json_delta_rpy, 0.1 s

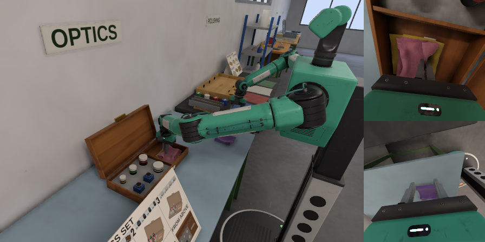R 432 -412 138, 1 14 -99, -100 0 -1, 50. L 688 124 36, -1 0 -100, 100 1 -1, 4. Base. Camera 155 1039 829, 38 -79 -48, -88 -46 6

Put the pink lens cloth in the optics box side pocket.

{"left": {"position": {"x": 1.1, "y": -0.1, "z": -1.8}, "rotation": {"roll": 0.0, "pitch": -0.2, "yaw": 0.0}, "grip": 0.00}}
